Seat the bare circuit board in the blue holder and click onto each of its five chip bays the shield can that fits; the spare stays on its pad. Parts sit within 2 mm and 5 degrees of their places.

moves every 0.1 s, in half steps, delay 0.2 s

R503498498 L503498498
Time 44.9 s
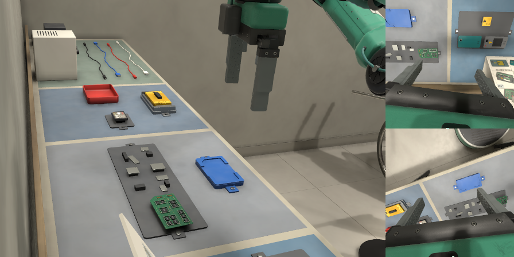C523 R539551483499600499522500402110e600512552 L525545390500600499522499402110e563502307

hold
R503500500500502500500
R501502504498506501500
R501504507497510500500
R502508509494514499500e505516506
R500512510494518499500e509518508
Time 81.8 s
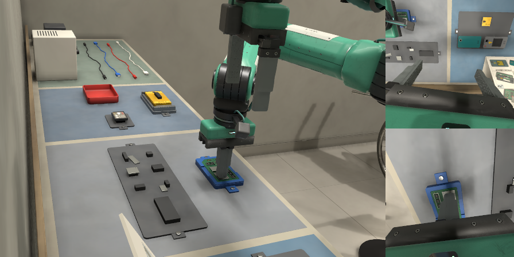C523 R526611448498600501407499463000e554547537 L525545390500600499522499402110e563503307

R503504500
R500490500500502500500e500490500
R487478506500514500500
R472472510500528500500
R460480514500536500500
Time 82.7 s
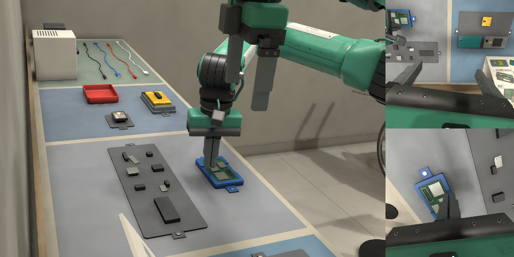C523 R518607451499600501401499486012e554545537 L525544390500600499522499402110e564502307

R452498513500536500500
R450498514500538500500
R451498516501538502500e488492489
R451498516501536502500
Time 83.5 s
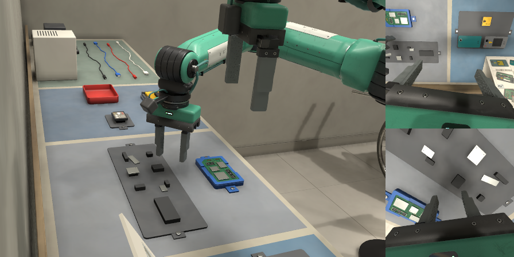C523 R496607458500600501408499540048e551544534 L525545390500600499522499402110e564502307

R452498513500536500500
R453500514500536500500
R454504516501536502500
R462512513501532502500
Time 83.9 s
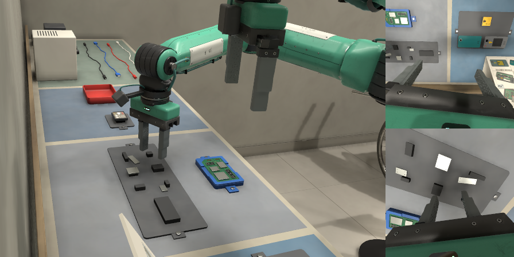C523 R485607461500600501422500563048e548545531 L525545390500600499522499402110e564502307

R473516508500526500500
R488510504498514501500
hold
R503496498501500502500
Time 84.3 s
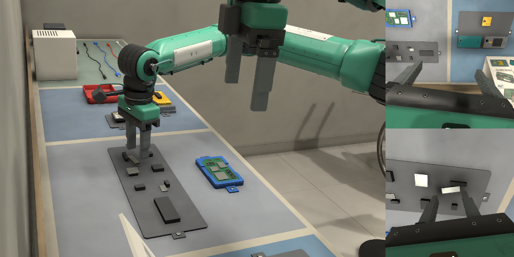C523 R476610464501600501439500579048e545546528 L525545390500600499522499402110e564502307

hold
hold
R503502500500502500500e499494498
R506508501
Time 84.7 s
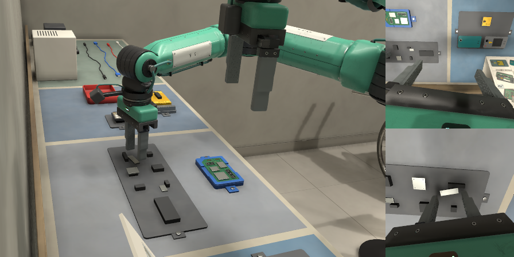C523 R476610464500600501441499581048e545546528 L525545390500600499522499402110e564502307

R504514499
R503518498
R502510499
hold
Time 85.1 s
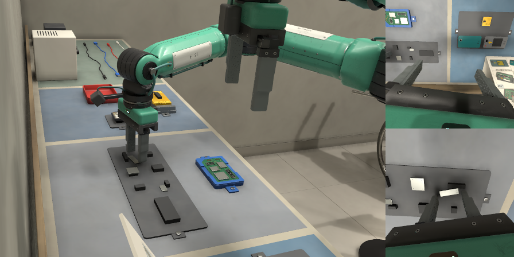C523 R476612464500600500441500581048e545546528 L525545390500600499522499402110e563502307

hold
hold
R502498499499500498487
R502498499
